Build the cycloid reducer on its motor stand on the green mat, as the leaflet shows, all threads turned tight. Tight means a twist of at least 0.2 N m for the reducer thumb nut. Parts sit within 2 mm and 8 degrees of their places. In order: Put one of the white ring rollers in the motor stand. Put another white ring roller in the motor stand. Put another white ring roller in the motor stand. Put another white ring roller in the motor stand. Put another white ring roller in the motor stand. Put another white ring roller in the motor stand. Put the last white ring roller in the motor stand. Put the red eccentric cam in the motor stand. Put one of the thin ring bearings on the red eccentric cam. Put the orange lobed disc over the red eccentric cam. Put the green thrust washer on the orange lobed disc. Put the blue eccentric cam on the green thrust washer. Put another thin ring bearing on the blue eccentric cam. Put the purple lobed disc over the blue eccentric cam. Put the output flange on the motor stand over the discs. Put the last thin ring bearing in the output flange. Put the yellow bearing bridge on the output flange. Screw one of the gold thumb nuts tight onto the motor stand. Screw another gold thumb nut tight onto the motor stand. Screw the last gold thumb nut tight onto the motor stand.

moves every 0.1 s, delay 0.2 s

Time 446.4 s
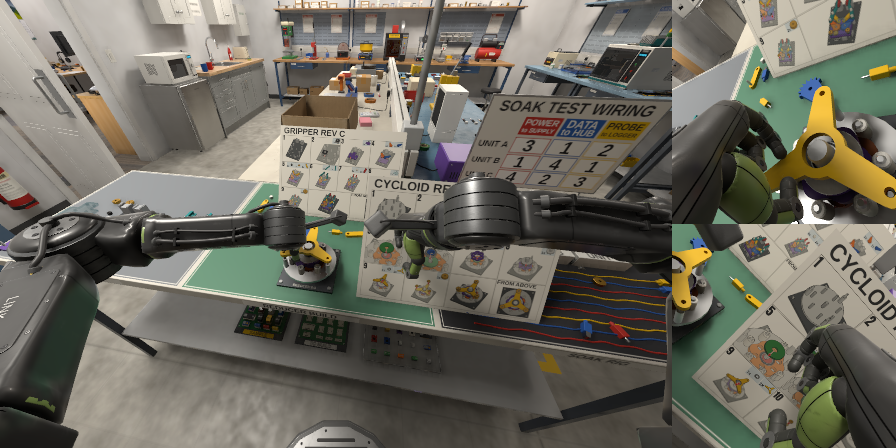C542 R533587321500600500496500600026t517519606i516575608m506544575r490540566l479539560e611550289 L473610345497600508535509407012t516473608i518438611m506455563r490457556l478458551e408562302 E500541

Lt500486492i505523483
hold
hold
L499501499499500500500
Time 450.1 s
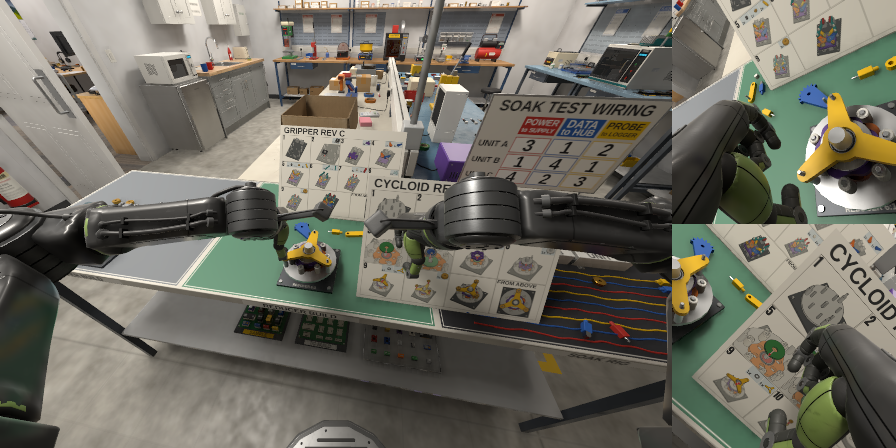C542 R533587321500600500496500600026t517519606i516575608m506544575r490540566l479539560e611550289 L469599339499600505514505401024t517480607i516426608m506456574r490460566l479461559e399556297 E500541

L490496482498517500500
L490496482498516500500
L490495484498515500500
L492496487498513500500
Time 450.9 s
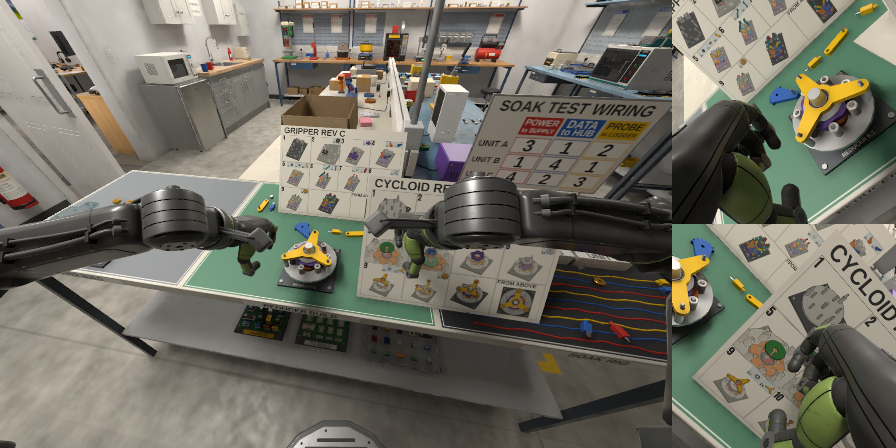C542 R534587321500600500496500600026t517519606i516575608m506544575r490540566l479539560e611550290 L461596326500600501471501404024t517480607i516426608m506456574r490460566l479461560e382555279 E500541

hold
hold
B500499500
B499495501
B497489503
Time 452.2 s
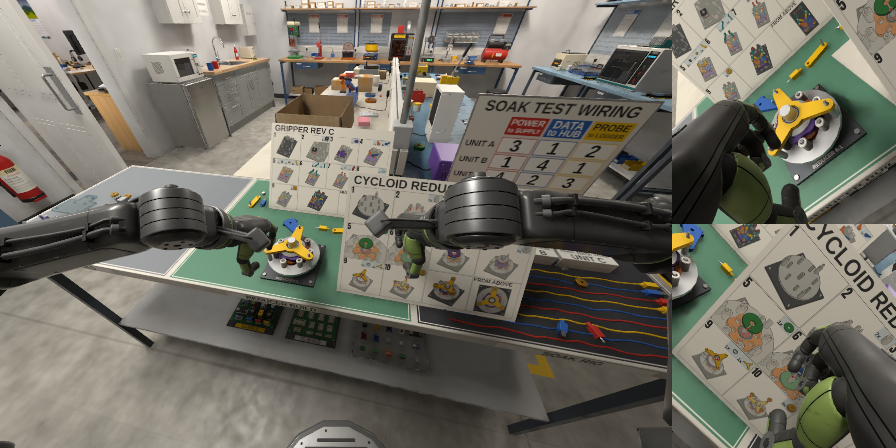C542 R534587321500600500496500600026t517519606i516575608m506544575r490540566l479539560e612550289 L462596326500600500471500404024t517480607i516426608m506456574r490460566l479461560e382555278 E500541

B486445514
B486443515
B485440515
B484437516
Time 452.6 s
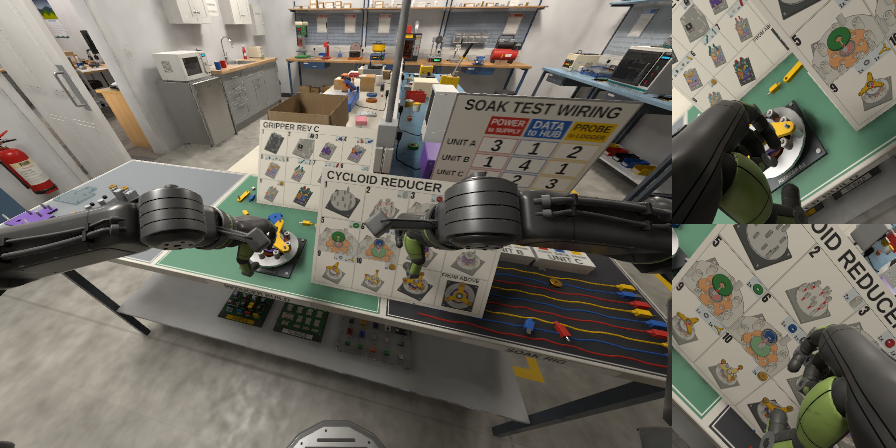C542 R534587321500600500496500600026t517519606i516575608m506544575r490540566l479539560e612550289 L462596326500600500471500404024t517480607i516426608m506456574r490460566l479461560e382555278 E500541

B484435517
B484433517
B483432517
B483431518
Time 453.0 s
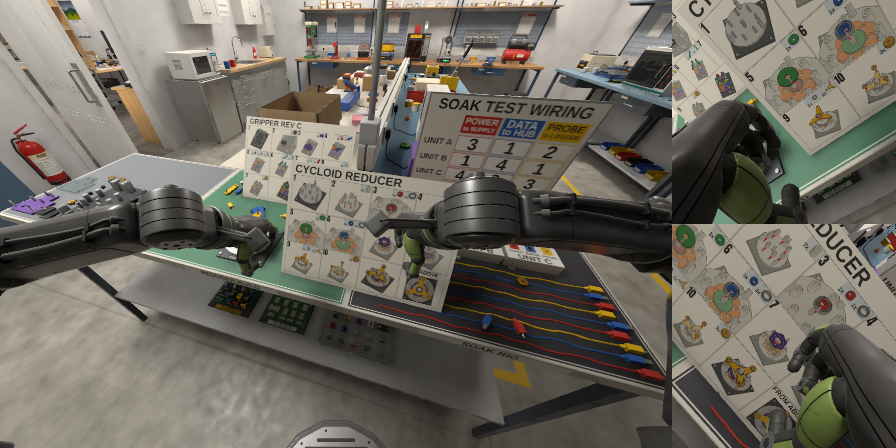C542 R534587321500600500496500600026t517519606i516575608m506544575r490540566l479539560e611550290 L461596326500600500471500404024t517480607i516426608m506456574r490460566l479461560e382555278 E500541

B483431518
B483432517
B483432517
B483434517
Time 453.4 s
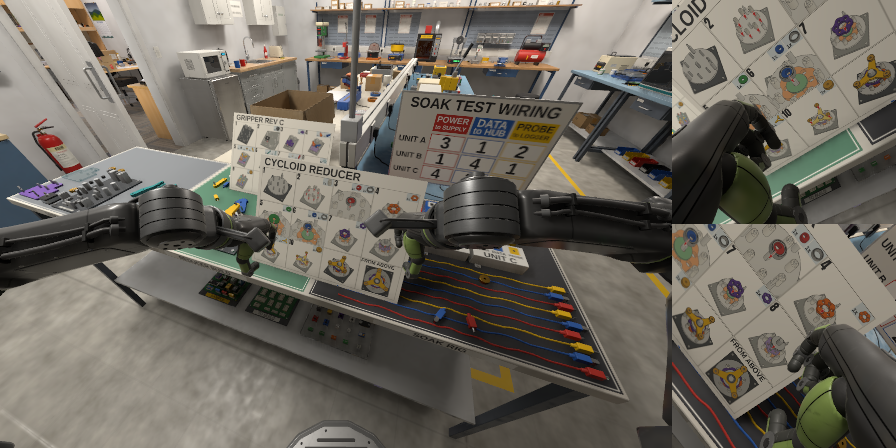C542 R533587321500600500496500600026t517519606i516575608m506544575r490540566l479539560e611550290 L461596326500600500471500404024t517480607i516426608m506456574r490460566l479461560e381555278 E500541

B483435517
B485438516
B485439516
B486444515
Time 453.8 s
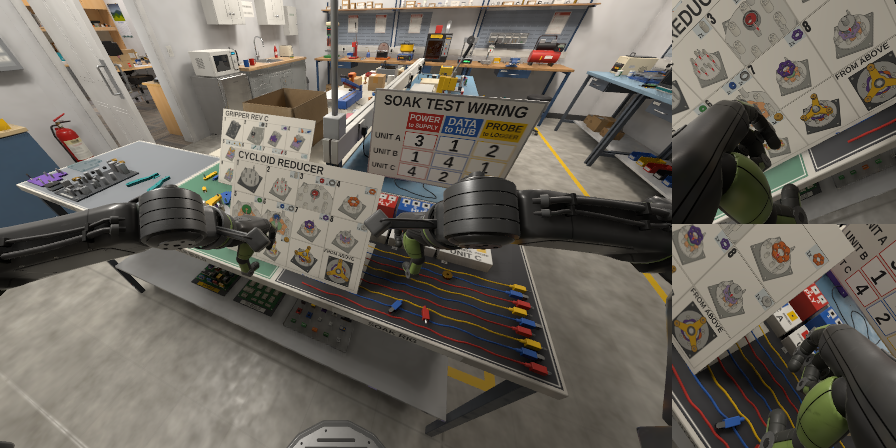C542 R533587321500600500496500600026t517519606i516575608m506544575r490540566l479539560e610550290 L461596326500600500471500404024t517480607i516426608m506456574r490460566l479461560e381555278 E500541

B486447514
B487450513
B489455511
B490460510
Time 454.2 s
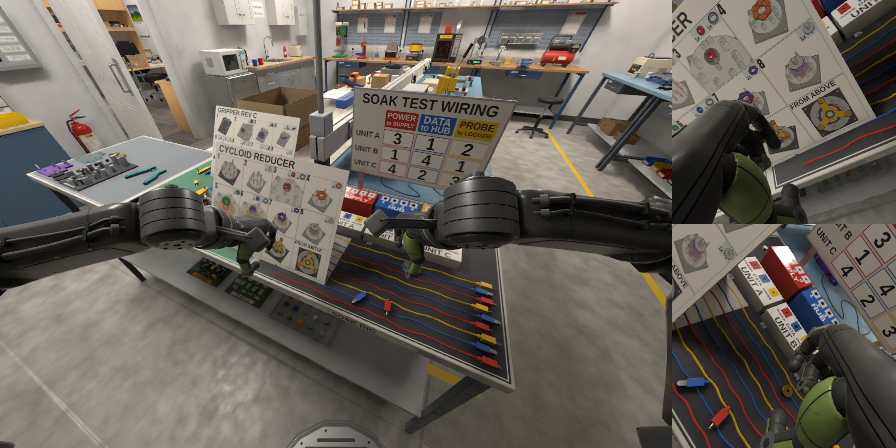C542 R533587321500600500496500600026t517519606i516575608m506544575r490540566l479539560e610550290 L461596326500600500471500404024t517480607i516426608m506456574r490460566l479461560e381555278 E500541

B491464509
B492469508
B493474507
B495480505
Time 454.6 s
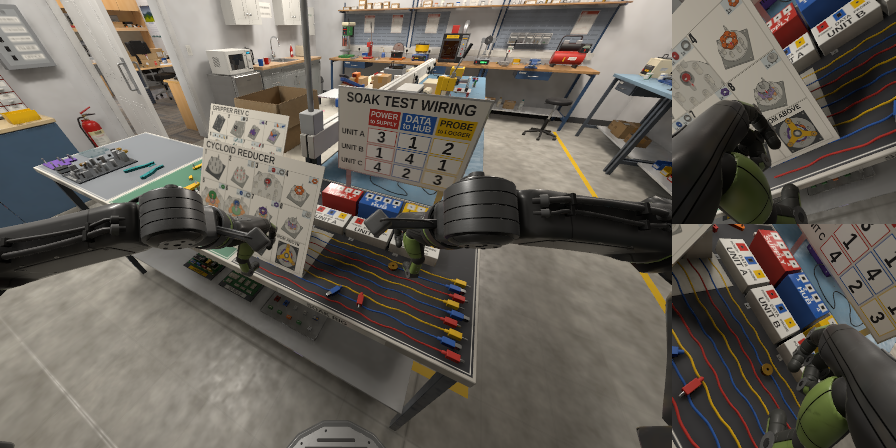C542 R533587321500600500496500600026t517519606i516575608m506544575r490540566l479539560e610550290 L461596327500600500471500404024t517480607i516426608m506456574r490460566l479461560e381555278 E500541

B496485504
B498491502
hold
hold
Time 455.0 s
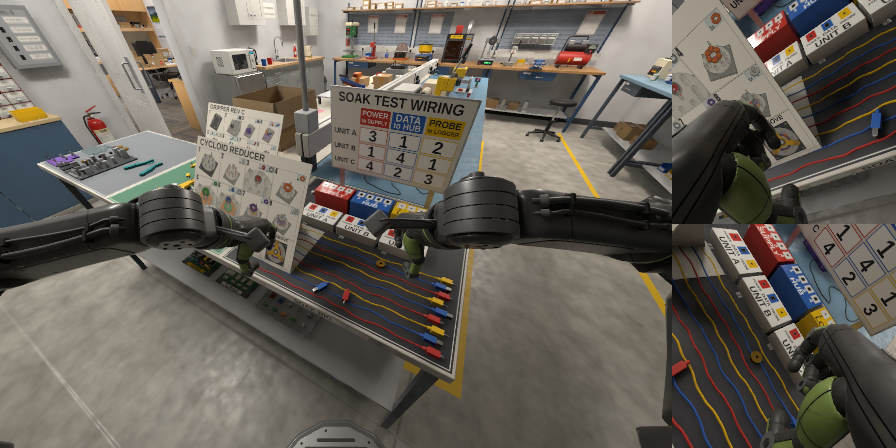C542 R533587321500600500496500600026t517519606i516575608m506544575r490540566l479539560e610550290 L461596326500600500471500404024t517480607i516426608m506456574r490460566l479461560e381555278 E500541

hold
hold
hold
hold
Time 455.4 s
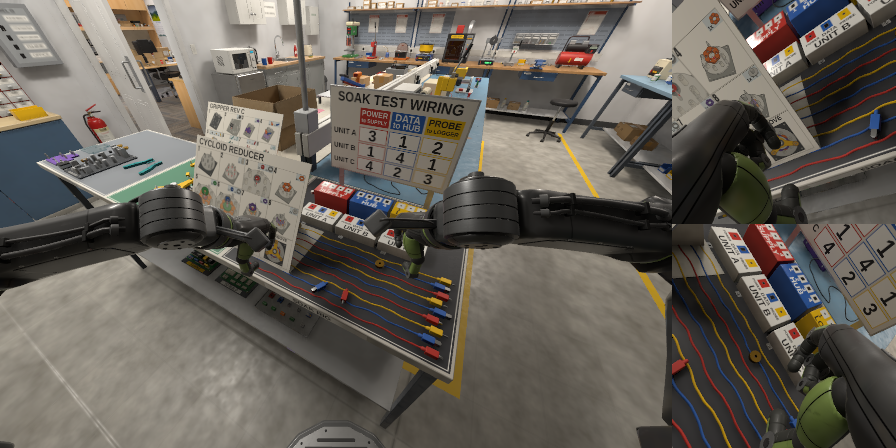C542 R534587321500600500496500600026t517519606i516575608m506544575r490540566l479539560e611550289 L461596326500600500471500404024t517480607i516426608m506456574r490460566l479461560e382555278 E500541

hold
hold
hold
Rt500500501i500501502
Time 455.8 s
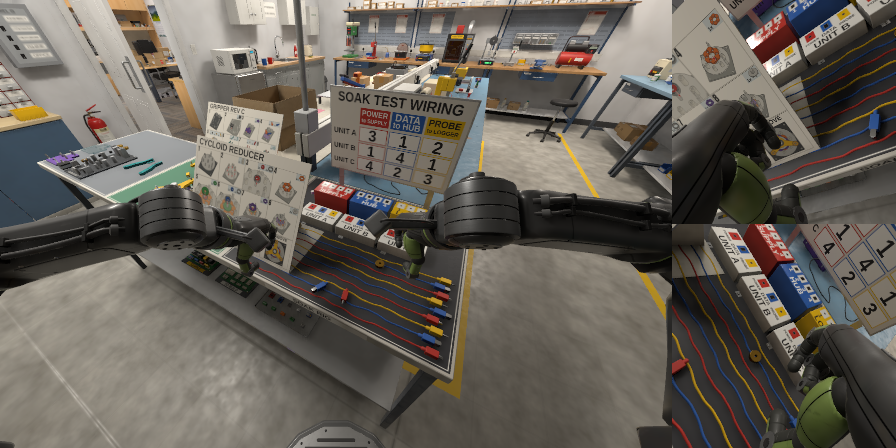C542 R533587321500600500496500600026t517519606i516575608m506544575r490540566l479539560e611550290 L461596326500600500471500404024t517480607i516426608m506456574r490460566l479461560e381555278 E500541

Rt501496508i498507510
Rt501486516i498519516
Rt499476516i499524514
Rt499474509i501519507
Rt498482502
